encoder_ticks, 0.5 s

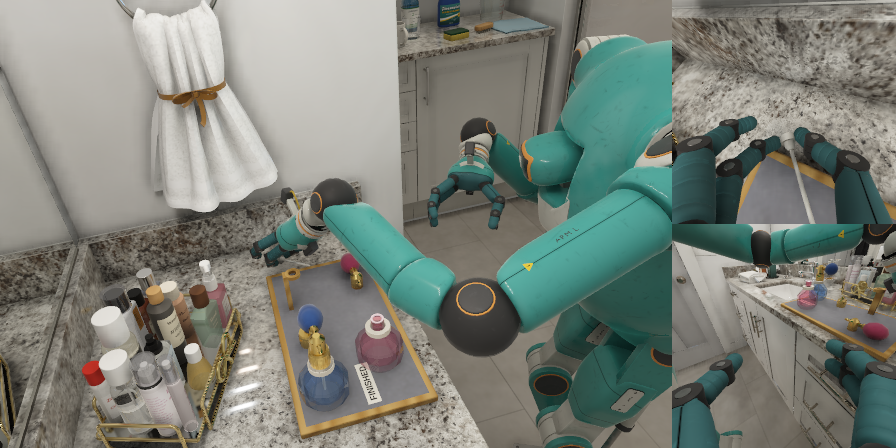R joints 11 6 -12 139 -116 84 -127, 296 30 76, 16 94 -30, 99 -16 1, 91, tips 0 -55 145, 12 54 147, -12 54 147. L joints 68 47 -49 91 -125 58 -86, 644 107 43, 59 -35 -73, -69 -68 -24, 26, tips 0 20 147, 12 -37 147, -12 -10 147. Torso joints 474. Base. Camera 352 873 633, 18 -81 -55, -98 -15 -10
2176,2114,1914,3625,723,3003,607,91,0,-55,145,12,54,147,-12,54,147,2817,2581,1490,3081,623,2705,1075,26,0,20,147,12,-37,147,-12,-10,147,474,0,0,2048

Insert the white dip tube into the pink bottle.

2175,2114,1914,3624,723,3002,606,92,0,-55,145,12,54,147,-12,54,147,2935,2580,1493,3187,520,3081,1481,11,0,17,147,12,-37,147,-12,-3,144,474,0,0,2048
